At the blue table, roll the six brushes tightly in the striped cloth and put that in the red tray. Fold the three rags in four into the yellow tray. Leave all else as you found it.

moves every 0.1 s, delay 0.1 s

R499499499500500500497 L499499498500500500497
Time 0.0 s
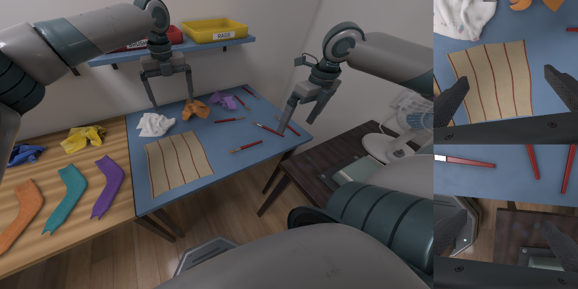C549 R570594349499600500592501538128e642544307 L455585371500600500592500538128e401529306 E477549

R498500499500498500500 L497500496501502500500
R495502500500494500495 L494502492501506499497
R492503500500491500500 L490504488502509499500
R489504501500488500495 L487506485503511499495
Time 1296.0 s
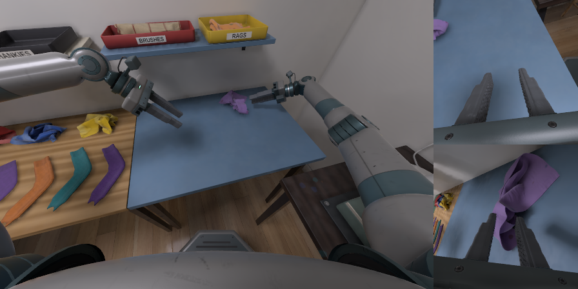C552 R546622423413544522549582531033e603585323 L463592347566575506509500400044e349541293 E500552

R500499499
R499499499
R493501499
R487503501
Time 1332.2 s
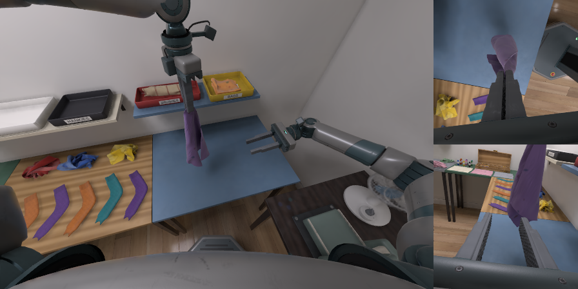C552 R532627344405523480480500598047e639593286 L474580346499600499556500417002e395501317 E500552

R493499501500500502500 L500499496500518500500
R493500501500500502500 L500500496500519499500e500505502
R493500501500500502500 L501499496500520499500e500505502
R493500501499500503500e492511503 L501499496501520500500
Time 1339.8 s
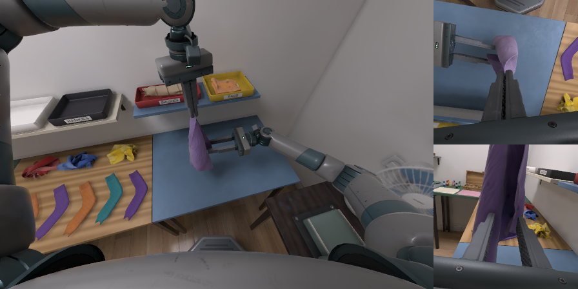C552 R486629345402507483483500599037e613616296 L477579339499600500415499447002e394513323 E500552

hold
hold
hold
R500500498
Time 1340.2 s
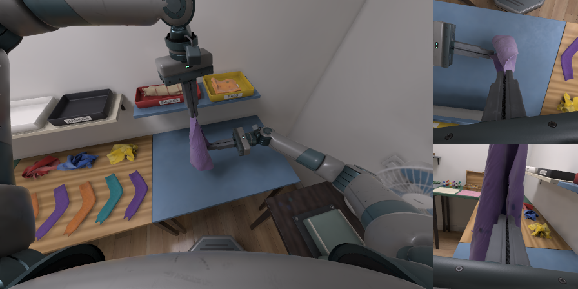C552 R487629345402507483483500599002e613616296 L477579339499600500415499447002e394513323 E500552

hold
hold
hold
hold
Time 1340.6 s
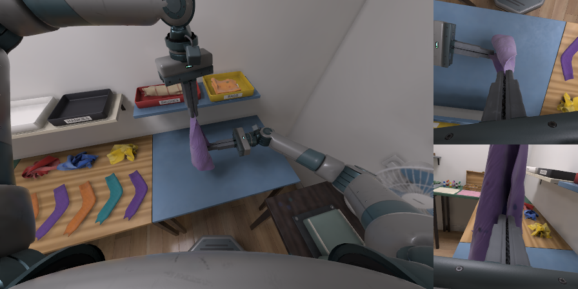C552 R487629345402507483483500599002e613616296 L477579339499600500415499447002e394513323 E500552

hold
hold
hold
hold
hold
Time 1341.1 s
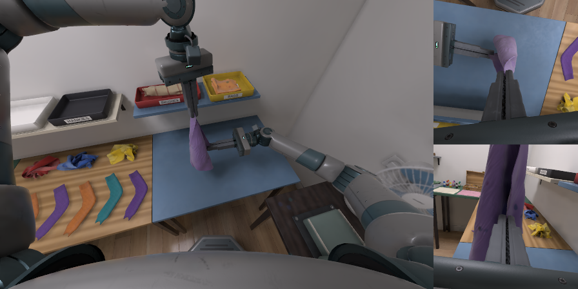C552 R487629345402507483483500599002e613616296 L477579339499600500415499447002e394513323 E500552

hold
hold
hold
hold
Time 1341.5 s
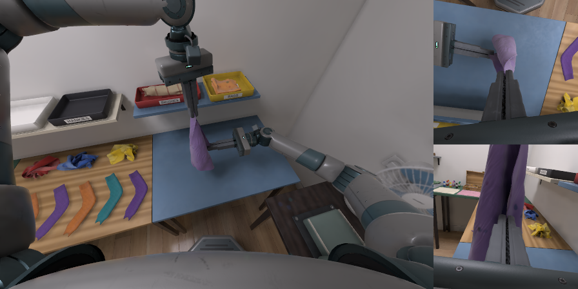C552 R487629345402507483483500599002e613616296 L477579339499600500415499447002e394513323 E500552

hold
hold
hold
hold
hold
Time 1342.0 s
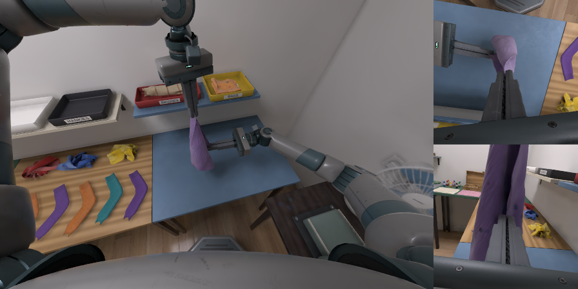C552 R487629345402507483483500599002e613616296 L477579339499600500415499447002e394513323 E500552

hold
hold
hold
hold
R501499501502498497500 L498501499500501500500
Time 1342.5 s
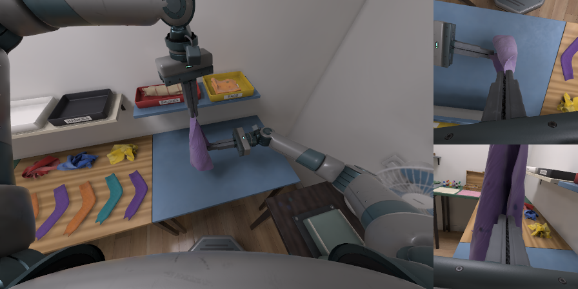C552 R487629345402507483483500599002e613616296 L477579339499600500415499447002e394513323 E500552

R503499503503495494500 L497502498500502500500
R505498505504493491500 L496502498501502500500
R506499506504491489500 L495502498501503500500
R507499506505490487500 L495503498501503500500
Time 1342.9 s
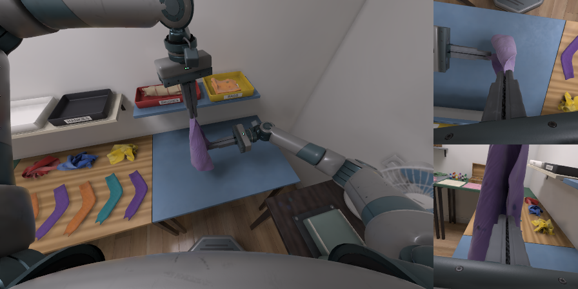C552 R488629346404514478477499597002e612612300 L477580339499600500414500449002e394513323 E500552

R507499507506489486500 L494504497501503500500
R508499507506489486500 L494504497502503500500
R509499508506489486500 L494504497502503500500e496500498
R510499508506489486500 L495504497501503500500
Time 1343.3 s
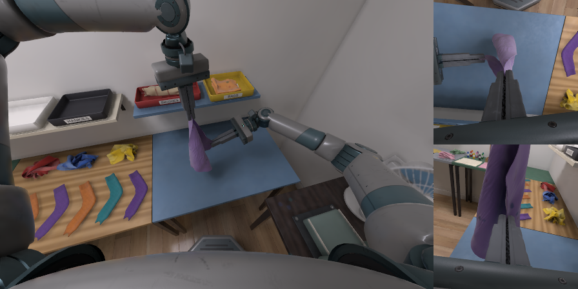C552 R491629349411532467464497593002e610603309 L475582339499600502412500452002e392514322 E500552

R510498508507488486500 L496504497501503500500
R510498509507489487500 L497505498501503500500
R509498508507489488500e483473522 L498505498501503501500
R508498508506490490500e484475519 L499505497501503501500
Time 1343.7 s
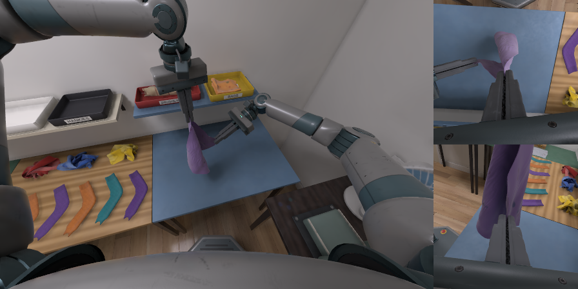C552 R494628352423548458451497587002e605593318 L473584338499600503410501456002e390514321 E500552

R508499507506491491500 L501506496502503501500
R508499507506492491500 L503507494502503500500
R508498507507492492500 L505507492
R508498507507492492500 L506508490501502500500
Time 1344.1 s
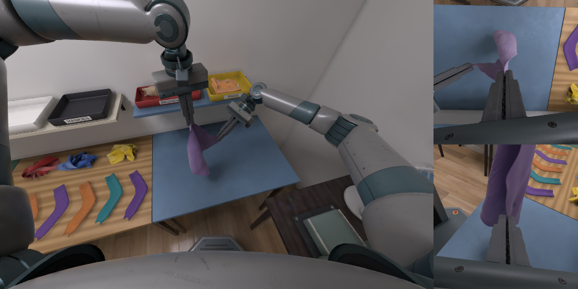C552 R497628355434560454441497581002e601584324 L474587337499600505409501459002e391515322 E500552

R507499506507492493500 L507508489501503500500
R507499507507492493500 L508509489501503500500
R507499507507492493500 L508509488501503500500
R508498507508492493500 L509510488501503501500
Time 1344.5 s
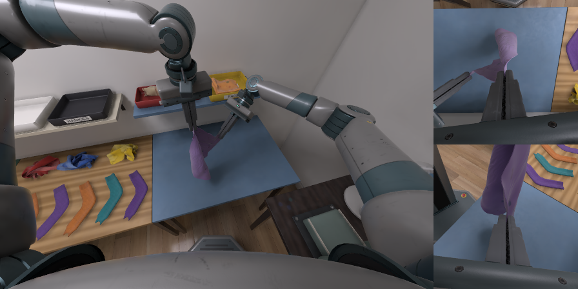C552 R500628358444569454433496574002e597579327 L476590334499600507408501462002e393516323 E500552

R508498507508492493500 L509510488
R508498507508492494500 L510510489501503500500
R507499507508492494500 L510510489501503500500
R508499507508492494500 L511511490501503500500
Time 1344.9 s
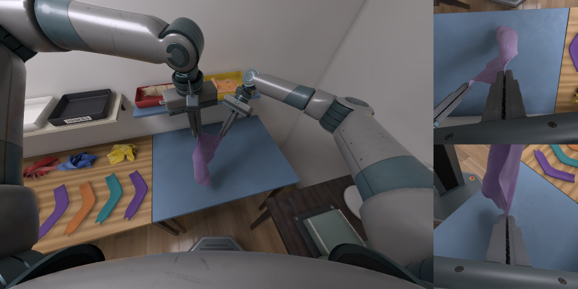C552 R503628361455578456426495567002e593574330 L480594330498600508406501465002e396517325 E500552

R507499507508492494500 L512511490501503500500
R508499507508492494500 L513511491501503500500
R508498506508492494500 L515511491
R508498507509492494500 L517512491501502501500
